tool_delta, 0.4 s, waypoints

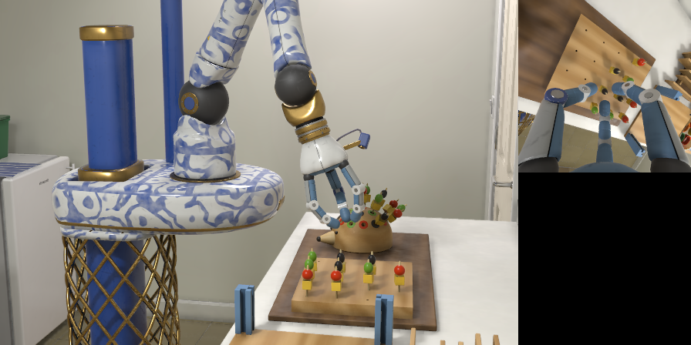R 150 363 1353, 34 92 -17, -18 -11 -98, 26, tips 0 -21 146, 18 11 147, -18 10 146. Base. Camera 503, 0 20 98, 100 1 0

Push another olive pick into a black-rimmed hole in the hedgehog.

R479519526503492493499i500500500m500500500 B500500500
